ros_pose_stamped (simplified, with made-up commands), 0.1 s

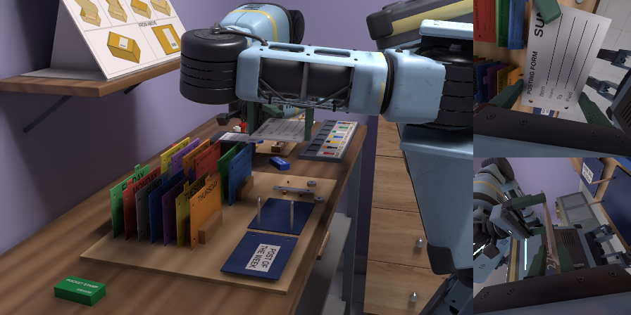R 374 -95 1052, -66 75 0, 0 0 -100, 22. L 341 16 1057, 0 0 -100, -100 -3 0, 104. Base. Camera 73 1080 1357, 31 -90 -31, -95 -32 0
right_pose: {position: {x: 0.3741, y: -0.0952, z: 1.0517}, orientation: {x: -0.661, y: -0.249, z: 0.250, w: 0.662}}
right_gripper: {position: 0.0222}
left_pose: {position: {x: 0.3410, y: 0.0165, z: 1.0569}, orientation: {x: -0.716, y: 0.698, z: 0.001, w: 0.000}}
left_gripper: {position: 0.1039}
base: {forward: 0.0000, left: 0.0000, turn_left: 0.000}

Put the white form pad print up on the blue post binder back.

right_pose: {position: {x: 0.3759, y: -0.0971, z: 1.0518}, orientation: {x: -0.661, y: -0.251, z: 0.250, w: 0.662}}
left_pose: {position: {x: 0.3411, y: 0.0164, z: 1.0573}, orientation: {x: -0.716, y: 0.698, z: 0.000, w: 0.000}}
left_gripper: {position: 0.0940}
base: {forward: 0.0000, left: -0.0001, turn_left: 0.000}
